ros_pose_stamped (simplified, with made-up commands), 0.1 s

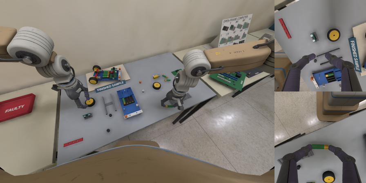R 352 -195 864, 1 0 -100, 3 100 0, 43, tips 0 -30 146, 0 30 146. L 338 270 936, 1 0 -100, 100 7 1, 26, tips 0 22 146, 0 -21 147. Base. Head 0 54. Camera 94 1 1373, 58 0 -81, 0 -100 0
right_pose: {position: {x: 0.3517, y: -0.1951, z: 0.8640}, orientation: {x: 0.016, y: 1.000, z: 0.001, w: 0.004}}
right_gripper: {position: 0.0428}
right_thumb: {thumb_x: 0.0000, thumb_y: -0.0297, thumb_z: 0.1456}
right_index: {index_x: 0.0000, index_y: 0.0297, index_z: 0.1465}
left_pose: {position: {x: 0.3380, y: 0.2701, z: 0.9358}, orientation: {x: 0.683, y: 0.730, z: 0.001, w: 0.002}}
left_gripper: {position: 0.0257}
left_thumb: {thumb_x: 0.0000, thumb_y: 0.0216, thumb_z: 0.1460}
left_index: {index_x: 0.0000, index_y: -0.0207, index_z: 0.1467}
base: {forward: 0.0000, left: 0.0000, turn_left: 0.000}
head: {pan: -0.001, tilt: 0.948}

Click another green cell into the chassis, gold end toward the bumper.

right_pose: {position: {x: 0.3515, y: -0.1953, z: 0.8660}, orientation: {x: 0.016, y: 1.000, z: 0.000, w: 0.002}}
right_gripper: {position: 0.0283}
right_thumb: {thumb_x: 0.0000, thumb_y: -0.0132, thumb_z: 0.1416}
right_index: {index_x: 0.0000, index_y: 0.0057, index_z: 0.1395}
left_pose: {position: {x: 0.3382, y: 0.2699, z: 0.9353}, orientation: {x: 0.683, y: 0.730, z: 0.003, w: 0.002}}
left_gripper: {position: 0.0255}
left_thumb: {thumb_x: 0.0000, thumb_y: 0.0220, thumb_z: 0.1466}
left_index: {index_x: 0.0000, index_y: -0.0206, index_z: 0.1470}
head: {pan: 0.001, tilt: 0.948}
